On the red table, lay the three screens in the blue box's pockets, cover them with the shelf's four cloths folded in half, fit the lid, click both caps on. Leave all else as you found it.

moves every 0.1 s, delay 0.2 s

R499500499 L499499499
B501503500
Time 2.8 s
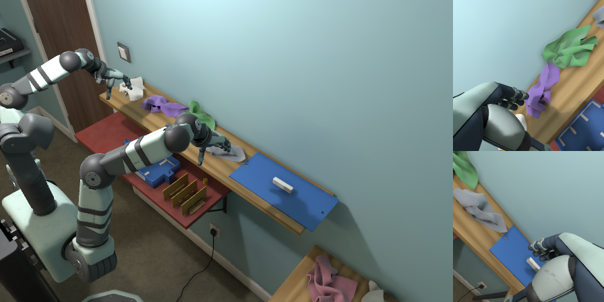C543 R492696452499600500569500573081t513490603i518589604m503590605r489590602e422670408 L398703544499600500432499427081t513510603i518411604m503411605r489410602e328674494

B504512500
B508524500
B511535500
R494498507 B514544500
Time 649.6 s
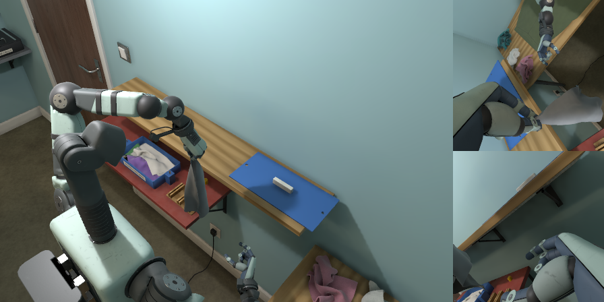C543 R512773416433502574574500567037t512505605i513573606m505537562r491534556e530732311 L476705458486593534418469549000t510464605i514457605m505462553r492464547e394647454

hold
hold
hold
hold
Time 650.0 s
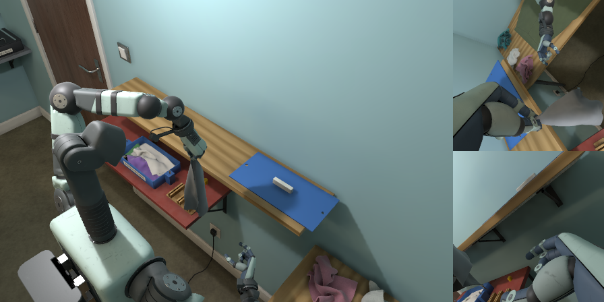C543 R512773416433502574574500567037t512505605i513573606m505537562r491534556e530732311 L476705458486593534418469549000t510464605i514457605m505462553r492464547e394647454

hold
hold
hold
hold
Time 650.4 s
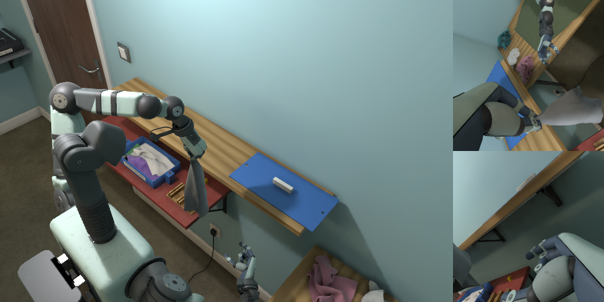C543 R512773416433502574574500567037t512505605i513573606m505537562r491534556e530732311 L476705458486593534418469549000t510464605i514457605m505462553r492464547e394647454

hold
hold
hold
hold
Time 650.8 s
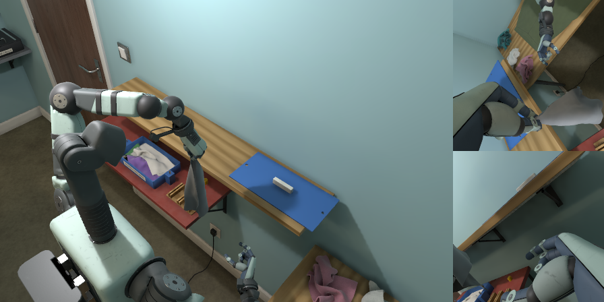C543 R512773416433502574574500567037t512505605i513573606m505537562r491534556e530732311 L476705458486593534418469549000t510464605i514457605m505462553r492464547e394647454

hold
hold
hold
hold
hold
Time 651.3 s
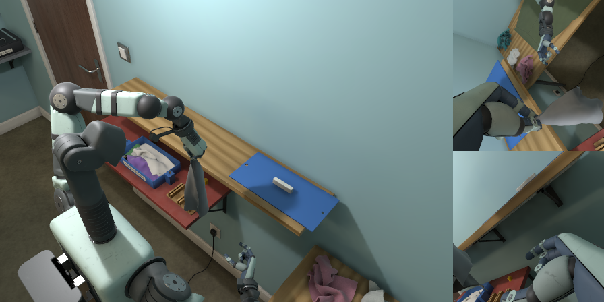C543 R512773416433502574574500567037t512505605i513573606m505537562r491534556e530732311 L476705458486593534418469549000t510464605i514457605m505462553r492464547e394647454

hold
hold
hold
hold
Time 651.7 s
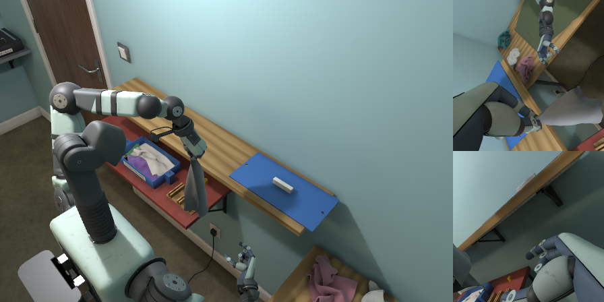C543 R512773416433502574574500567037t512505605i513573606m505537562r491534556e530732311 L476705458486593534418469549000t510464605i514457605m505462553r492464547e394647454

hold
Rt500498500i500501500
R498499500t500502500i500498500
R497499501t500506500i500494500
R495498502501501500500t500509500i500490500
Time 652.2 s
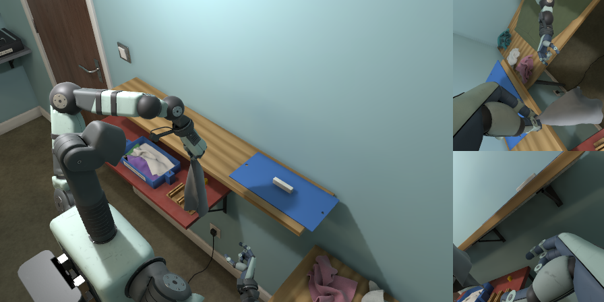C543 R512773416433502574574500567038t512505605i513573606m505537562r491534556e530732311 L476705458486593534418469549000t510464605i514457605m505462553r492464547e394647454

R493496503501502501500t500509500i500489500
R490495505501503501500t500509500i500495500
R487494507502504501500t500502500i500496500
R484493509503505502500t500503500
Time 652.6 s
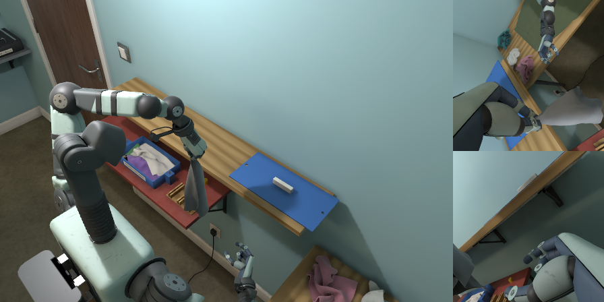C543 R510772417434501576576500566023t512513605i513562606m505537562r491534556e530733312 L476705458486593534418469549000t510464605i514457605m505462553r492464547e394647454

R483493509503505502500t500502499i500496499
R483493509503505502500t501510498i501490498m500500499r500500498
R483492509503505502500t500502500i500499500m499500500r500499500
R483492509502504502500
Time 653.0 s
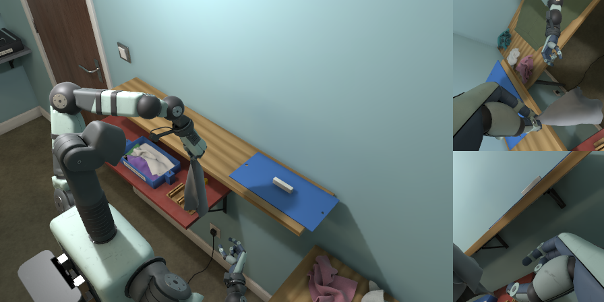C543 R504770421440496580580500560017t512518605i513559605m505537562r491534556e531737315 L476705458486593534418469549000t510464605i514457605m505462553r492464547e394647454

R483493509502504501500m500500501r500500501
R483493510503504501500t500499500
R484493511502503501500i500501500
R484492512501502501500
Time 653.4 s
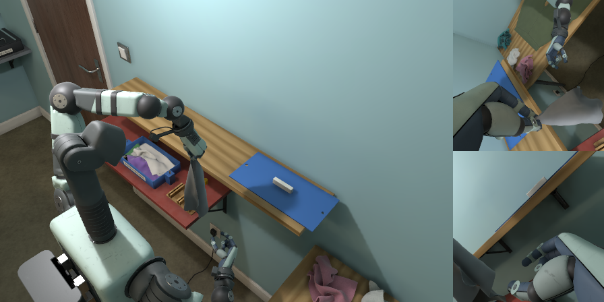C543 R497766425446491583584500555016t512519605i513558605m505537562r492533556e530744320 L476705458486593534418469549000t510464605i514457605m505462553r492464547e394647454

R484492512
R485493511
R486493511e495512512
R487494511
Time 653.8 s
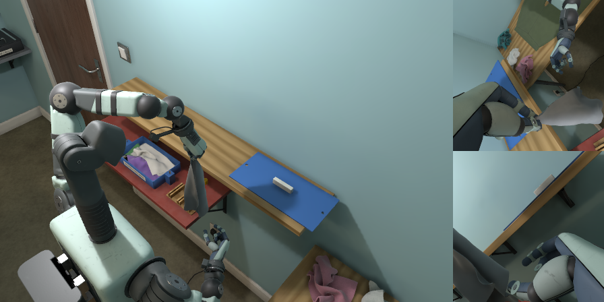C543 R491763430448489585585500552016t513519604i513559605m505537563r491534556e529750327 L476705458486593534418469549000t510464605i514457605m505462553r492464547e394647454

R488494510
R490495508
R492497506
R495498503
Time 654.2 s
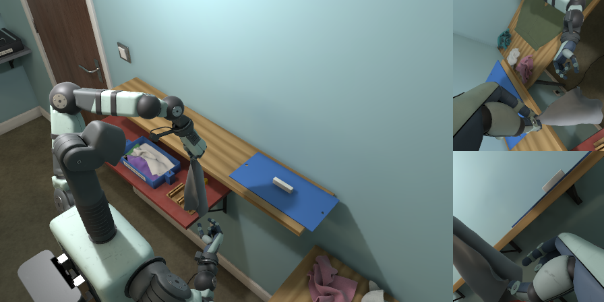C543 R486761435448489585585500552016t513519604i513559605m505537563r491534556e527755332 L476705458486593534418469549000t510464605i514457605m505462553r492464547e394647454

hold
R499499500
hold
hold
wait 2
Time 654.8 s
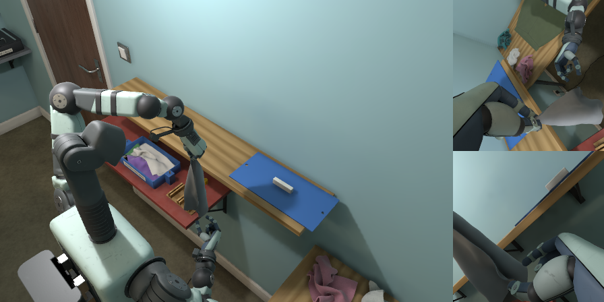C543 R485760436448489585585500552016t513519604i513559605m505537563r491534556e527756335 L476705458486593534418469549000t510464605i514457605m505462553r492464547e394647454

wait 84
R498499500501501500500
hold
R497500501500502500500
R496500502500503500500
R494499503500504500500
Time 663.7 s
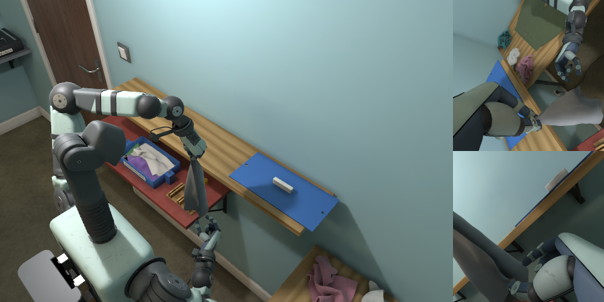C543 R484760436449489585586500551016t513519604i513559605m505537563r491534556e526757335 L476705458486593534418469549000t510464605i514457605m505462553r492464547e394647454

R494499504500505499500
R494499504500505499500
R494499504500505500500
R494500504500505500500
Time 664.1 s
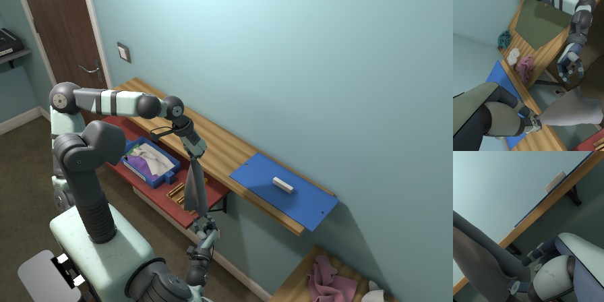C543 R483760438454489588589500546016t513519604i513559605m505537563r491534556e523762338 L476705458486593534418469549000t510464605i514457605m505462553r492464547e394647454

R494500504500506500500
R494499504500506500500e482517505
R494499504500504500500e482515502
R494499504500504500500e484513503
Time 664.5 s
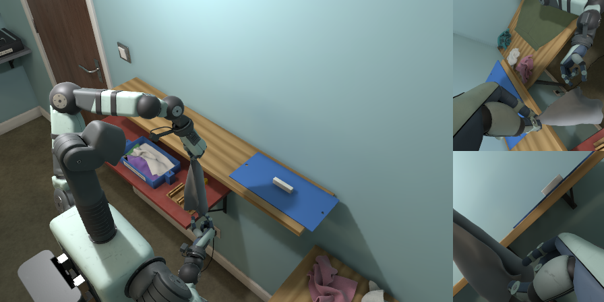C543 R481760440462489592592500538016t513519604i513559605m505537563r491534556e518768342 L476705458486593534418469549000t510464605i514457605m505462553r492464547e394647454

R494499504501504500500e485511504
R494499504501503500500e486510503
R495499504500502500500e487509502
R495499504500502500500e488508502
